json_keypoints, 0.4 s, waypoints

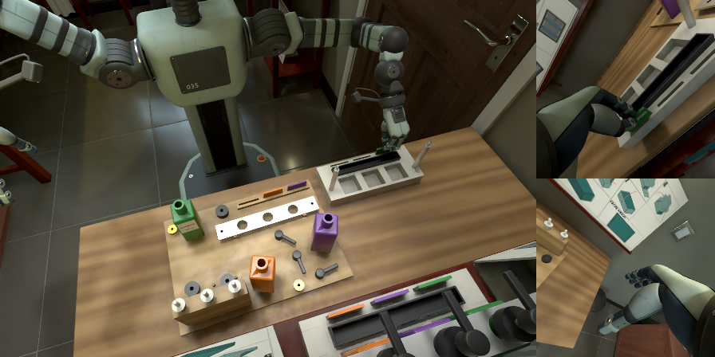R 475 -328 1138, 1 1 -100, 96 -29 0, 81, tips 13 -10 103, 18 89 104, 3 90 105, -11 90 102. L 420 451 845, 7 1 -100, -100 -2 -7, 0, tips 13 -32 104, 20 -44 106, 5 -45 105, -8 -36 47. Base. Camera 852 -2 1536, -52 12 -84, 28 96 -3
{"right": {"points": [474.2, -329.0, 1258.3, 426.8, -313.9, 1138.0, 523.2, -342.9, 1138.5], "thumb": [12.5, -10.3, 103.3], "index": [17.7, 89.0, 104.3], "middle": [3.3, 89.6, 105.3], "ring": [-10.5, 89.9, 102.2]}, "left": {"points": [411.1, 449.9, 965.0, 409.7, 451.0, 844.6, 429.7, 451.4, 846.0], "thumb": [12.8, -32.5, 103.7], "index": [19.6, -43.9, 105.6], "middle": [5.3, -44.7, 105.0], "ring": [-8.3, -36.5, 46.7]}, "base": [0.0, 0.0, 0.000]}

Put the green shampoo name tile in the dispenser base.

{"right": {"points": [474.4, -329.4, 1258.2, 427.1, -314.2, 1137.9, 523.5, -343.0, 1138.4]}, "left": {"points": [412.1, 452.6, 964.1, 410.5, 452.6, 843.7, 430.4, 453.0, 845.1], "thumb": [14.9, -45.1, 98.8], "index": [18.5, -36.4, 102.4], "middle": [4.5, -38.7, 101.6], "ring": [-8.3, -36.0, 47.1]}, "base": [-0.3, 0.3, 0.000]}
